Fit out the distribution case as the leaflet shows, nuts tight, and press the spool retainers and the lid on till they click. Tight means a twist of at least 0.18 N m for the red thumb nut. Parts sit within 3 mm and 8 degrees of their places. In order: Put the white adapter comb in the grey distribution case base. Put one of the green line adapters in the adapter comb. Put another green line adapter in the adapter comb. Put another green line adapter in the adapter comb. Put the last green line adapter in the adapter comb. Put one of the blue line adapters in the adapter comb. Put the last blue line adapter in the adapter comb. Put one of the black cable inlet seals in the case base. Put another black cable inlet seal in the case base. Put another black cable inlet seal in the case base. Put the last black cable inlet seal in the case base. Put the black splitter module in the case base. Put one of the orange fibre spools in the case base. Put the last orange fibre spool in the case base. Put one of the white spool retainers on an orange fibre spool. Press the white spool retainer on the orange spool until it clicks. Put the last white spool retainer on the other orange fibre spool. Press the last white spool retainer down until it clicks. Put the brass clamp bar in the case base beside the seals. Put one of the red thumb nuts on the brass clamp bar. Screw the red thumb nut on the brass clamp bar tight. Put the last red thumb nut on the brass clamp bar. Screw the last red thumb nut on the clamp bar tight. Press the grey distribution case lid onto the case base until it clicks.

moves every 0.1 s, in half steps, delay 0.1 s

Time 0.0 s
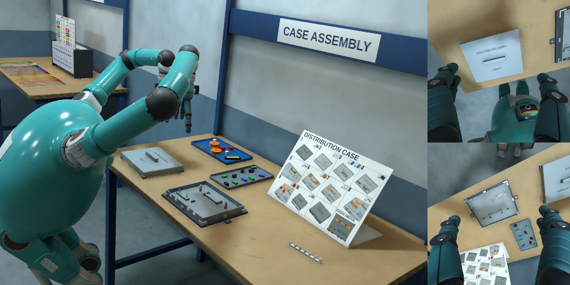C520 R483617615499600499471501596126t500425646i512574647m488574647e469583546 L457634692500600500528500404126t500575645i512426647m488426647e408591746

hold
R500494500e508506503 L500494500e506504502
R498480499e522510507 L498480499501500498500e515508506
R497464501501500498500e525504510 L498464499e518500505
R497450501e522492515 L497450501e516490501
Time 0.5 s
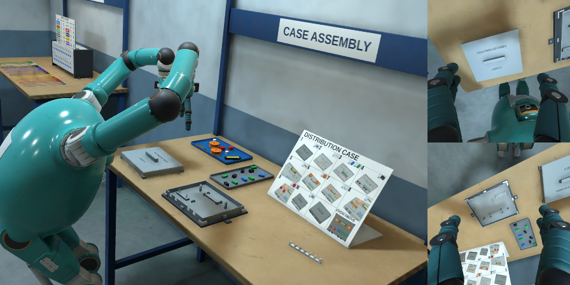C520 R483614615500600500471500596126t500425646i512574647m488574647e471584547 L457631691501600500528500404126t500575645i512426647m488426647e410592747

R496442499499500497500e515484517 L497442501501500498500e516484498
R497448498e507476512 L498450499e509478497
R498454499e498468506 L498454499e503472495
R498458499500500500500e492462502 L498458499500500500500e499470494
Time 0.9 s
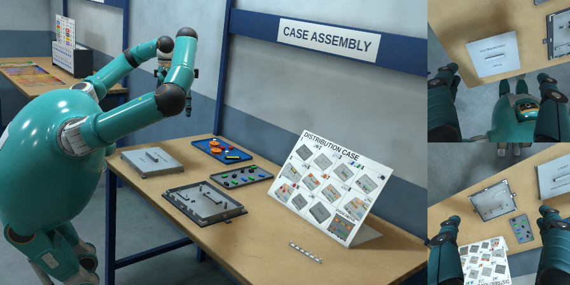C520 R482602615501600500471501596126t500425646i512574647m488574647e474580549 L457619691502600501528500404126t500575645i512426647m488426647e413588747

R498458499e487458501 L500458500e497470493
R499460502e486458500 L500462500e496470492
R502464501e484460502 L500464500e494472491
R504470501e479460498 L502470501e493476488
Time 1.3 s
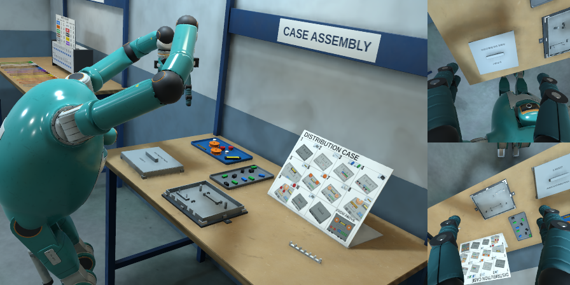C520 R482591615501600500471501596126t500425646i512574647m488574647e471569550 L456609691502600500528500404126t500575645i512426647m488426647e412580745

R506488502499500502500e481470499 L506488502501500503500e495488489
R509504504499500504500e492490502 L508504503499500504500e504506493
R508510503 L506510502
R504506501 L502506501
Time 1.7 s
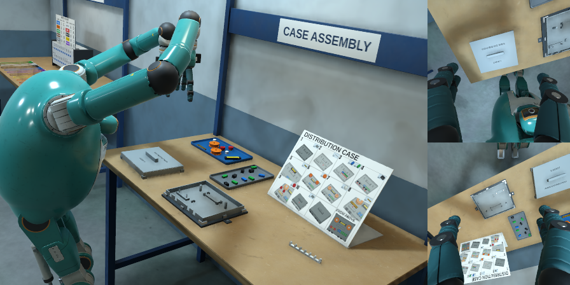C520 R483592615498600499471500596126t500425646i512574647m488574647e469566550 L458609691499600500528500404126t500575645i512426647m488426647e412580743

hold
hold
E500503
E500518
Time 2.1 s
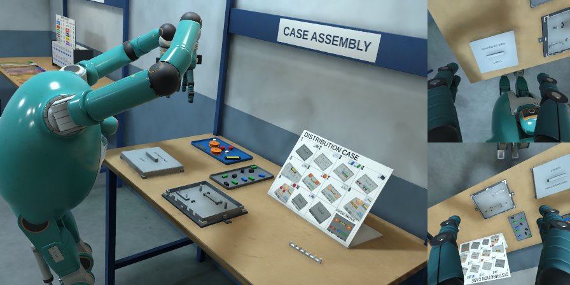C520 R483591615499600499471500596126t500425646i512574647m488574647e469566550 L457608691500600500528500404126t500575645i512426647m488426647e412580743

E500539
E500552
E500546
hold
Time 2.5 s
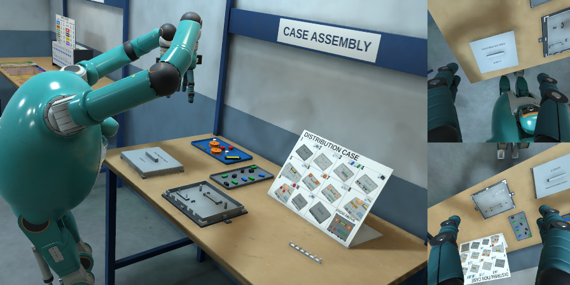C520 R483591615499600499471500596126t500425646i512574647m488574647e469566550 L457608692500600500528500404126t500575645i512426647m488426647e412580743

L500498500
hold
hold
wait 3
E490500
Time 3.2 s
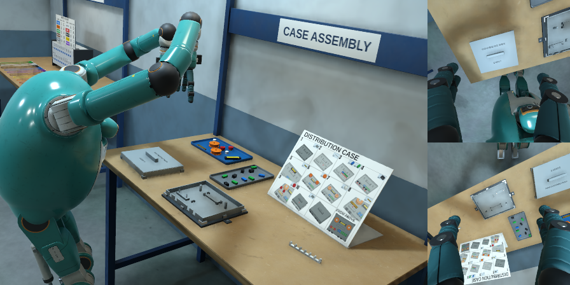C520 R483591615499600499471500596126t500425646i512574647m488574647e469566550 L457608692500600500528500404126t500575645i512426647m488426647e412580743

E467500
E434501
E401502
E377503
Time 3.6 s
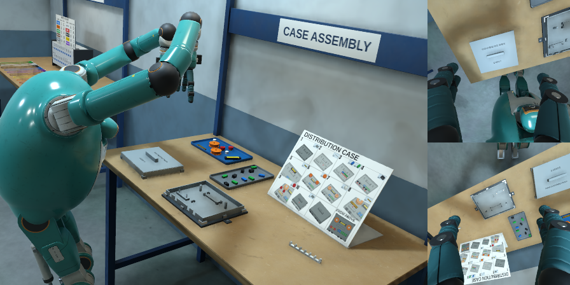C520 R483591615499600499471500596126t500425646i512574647m488574647e469566550 L457608692500600500528500404126t500575645i512426647m488426647e412580743

E368503
E374503
E396502
E430502
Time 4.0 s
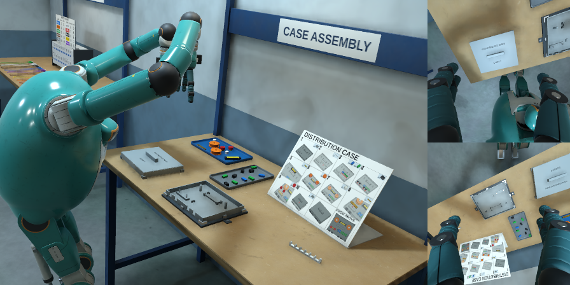C520 R483591615499600499471500596126t500425646i512574647m488574647e469566550 L457608691500600500528500404126t500575645i512426647m488426647e412580743

hold
hold
hold
hold
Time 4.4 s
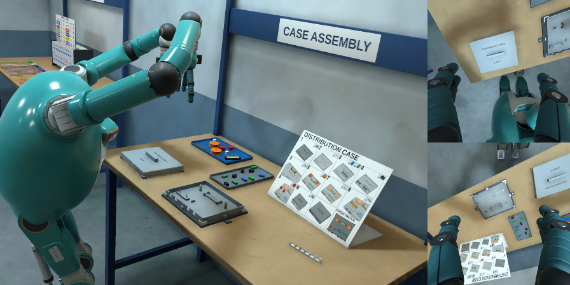C520 R483591615499600499471500596126t500425646i512574647m488574647e469566550 L457608692500600500528500404126t500575645i512426647m488426647e412580743

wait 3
B501499497
B505497490
B511495479
B516492468
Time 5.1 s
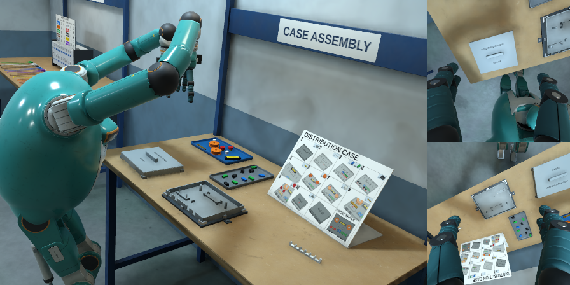C520 R484591613500600499473501596126t500425646i512574647m488574647e469566547 L460608690500600500526500403126t500575645i512426647m488426647e418580741

B520490458
B524487449
B528485441
B532482434
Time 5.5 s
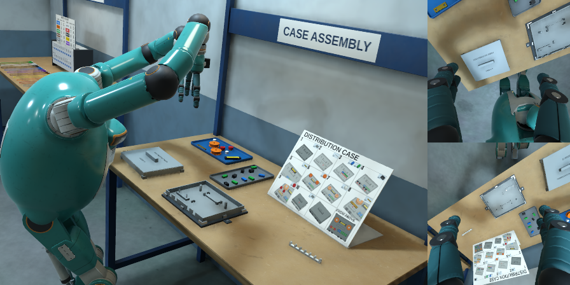C520 R491591599499600499484500599126t500425646i512574647m488574647e469566536 L476608678500600500515500401126t500575645i512426647m488426647e438580735

B534481429
B536480425
B537479422
B537478420
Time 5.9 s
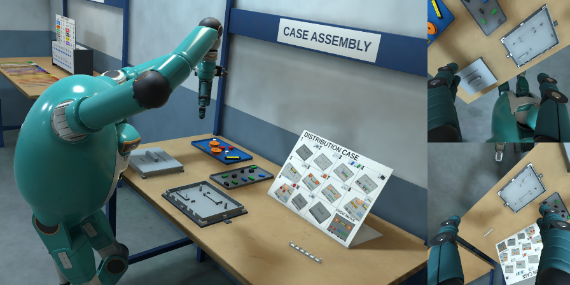C520 R501591566499600500508500600126t500425646i512574647m488574647e462566507 L505608646500600500491500400126t500575645i512426647m488426647e486580707

B537478421
B536479423
B535480425
B533481429
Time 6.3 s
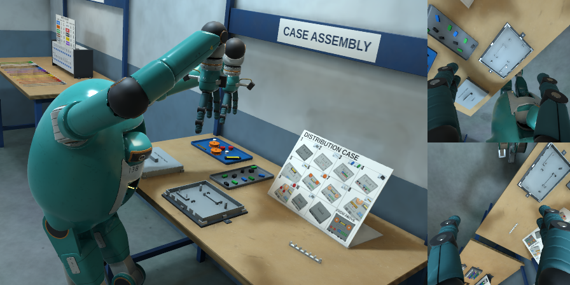C520 R502591536499600500529500596126t500425646i512574647m488574647e454566489 L523608613500600500470500405126t500575645i512426647m488426647e513580682

B531483435
B527485443
B524487451
B520490459
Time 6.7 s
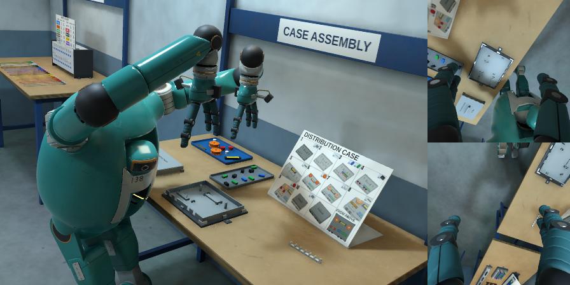C520 R496591505499600500549500587126t500425646i512574647m488574647e438566469 L534608577500600501450500413126t500575645i512426647m488426647e541580642

B515493469
B510495479
B504498490
hold
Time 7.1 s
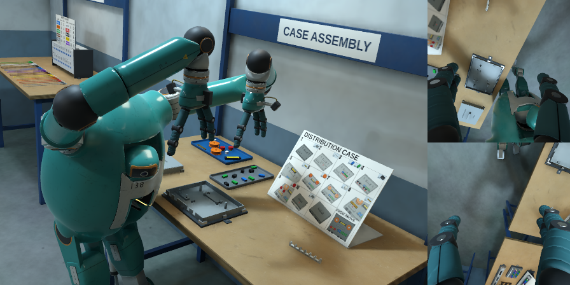C520 R493591494499600500556500583126t500425646i512574647m488574647e433566464 L536608562500600501443500418126t500575645i512426647m488426647e547580630

hold
hold
hold
hold
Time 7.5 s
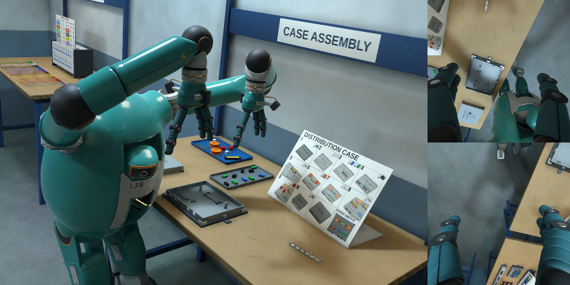C520 R492591495499600500556500583126t500425646i512574647m488574647e433566464 L535608563500600500443500418126t500575645i512426647m488426647e547580630

hold
hold
E503500
E518499
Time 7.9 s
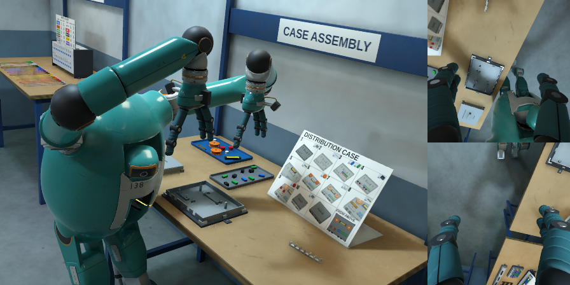C520 R492591494499600500556500583126t500425646i512574647m488574647e433566464 L535608562500600500443500418126t500575645i512426647m488426647e547580630

E545498
E577496
E608495
E633494
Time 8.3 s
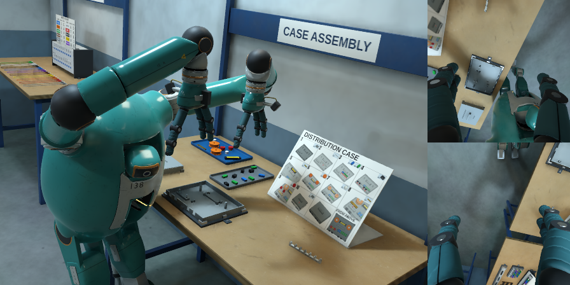C520 R492591494499600500556500583126t500425646i512574647m488574647e433566464 L535608562500600500443500418126t500575645i512426647m488426647e547580630

E649493
E656493
E653493
E640494
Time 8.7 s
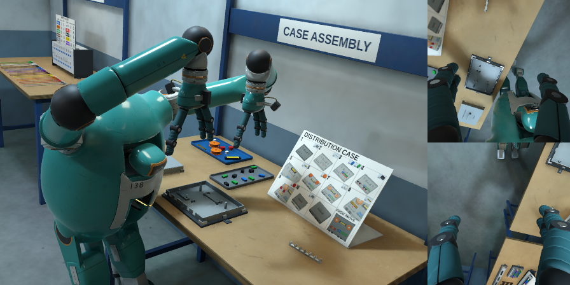C520 R492591494499600500556500583126t500425646i512574647m488574647e433566464 L535608562500600500443500418126t500575645i512426647m488426647e547580630

E617495
E588496
E553498
hold
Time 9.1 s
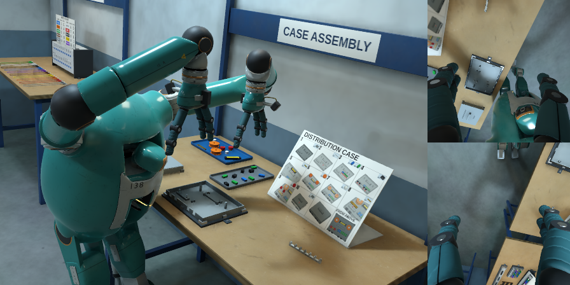C520 R492591494499600500556500583126t500425646i512574647m488574647e433566464 L535608562500600500443500418126t500575645i512426647m488426647e547580630

hold
hold
hold
hold
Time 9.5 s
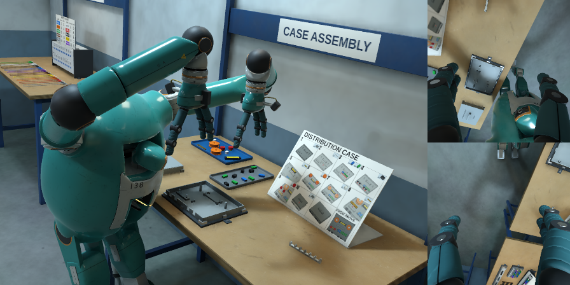C520 R492591494499600500556500583126t500425646i512574647m488574647e433566464 L535608562500600500443500418126t500575645i512426647m488426647e547580630

hold
R486502491e480494496 L513512497500502500500t500497500i500503500m500503500e499498504
R469504481e455488489 L530528492500504500500t500488500i500512500m500512500e498494510
R444506466e422482484 L554546485500506500500t500488500i500512500m500512500e498494512
R422510453e398484481 L572564480500510500500t500489500i500511500m500511500e499498504
